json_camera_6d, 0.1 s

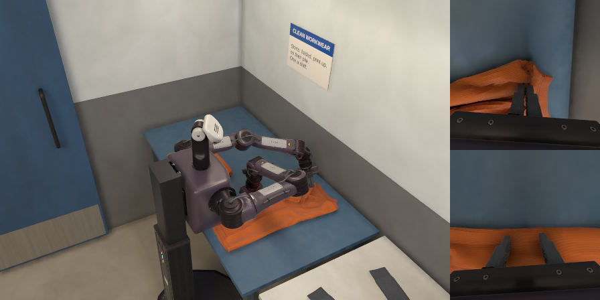R 125 266 2054, -8 69 72, 87 -30 38, 48. L 475 191 2147, 33 83 45, 94 -34 -7, 3. Base. Camera 2237, -1 -81 -58
{"right": {"position": [0.125, 0.266, 2.054], "rotation": [-0.478, -0.663, 0.576, 0.874, -0.297, 0.384], "gripper": 0.048}, "left": {"position": [0.475, 0.191, 2.147], "rotation": [-0.092, -0.445, 0.891, 0.939, -0.336, -0.071], "gripper": 0.003}, "base": [0.000, 0.000, 0.000]}

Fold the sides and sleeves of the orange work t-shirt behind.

{"right": {"position": [0.120, 0.271, 2.056], "rotation": [-0.489, -0.657, 0.574, 0.867, -0.296, 0.401], "gripper": 0.048}, "left": {"position": [0.475, 0.194, 2.149], "rotation": [-0.093, -0.444, 0.891, 0.939, -0.336, -0.070], "gripper": 0.006}, "base": [0.000, 0.000, 0.000]}
